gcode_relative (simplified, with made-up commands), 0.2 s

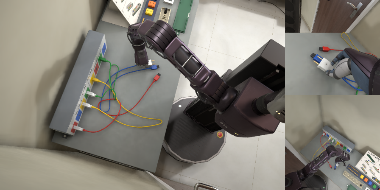R 45 -498 863, -14 5 -99, 67 74 -6, 6, tips 12 26 105, 13 53 105, 5 37 62, -8 34 55, -18 33 50. Base. Camera 474 -284 1915, -26 -11 -96, -59 80 6

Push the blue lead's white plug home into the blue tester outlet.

G91 G1 X22.6 Y24.0 Z10.9 A-0.2 B0.0 C-8.3 S0.0
M100 (thumb) 0.2 1.0 -0.5
M100 (index) 0.3 -1.0 -0.7
M100 (middle) 0.0 0.0 -1.0
M100 (ring) 0.0 0.0 -1.3
